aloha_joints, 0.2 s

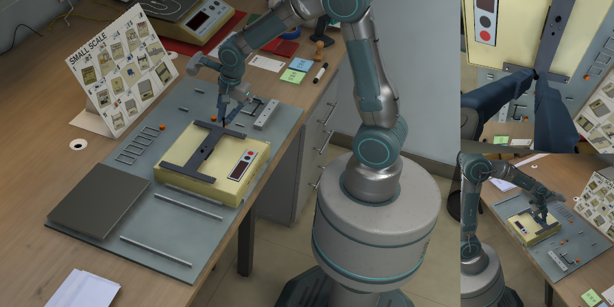R joints 0 15 120 -1 36 89, 503 -3 144, 15 -1 -99, 99 2 15, 9. Torso joints 69. Base. Camera -149 1273 1259, 33 -67 -66, -89 -45 1
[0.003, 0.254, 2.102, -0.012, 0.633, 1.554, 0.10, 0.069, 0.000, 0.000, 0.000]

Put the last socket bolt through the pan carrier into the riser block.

[-0.104, 0.273, 2.040, -0.022, 0.675, 1.666, 0.07, 0.069, 0.000, 0.000, 0.000]
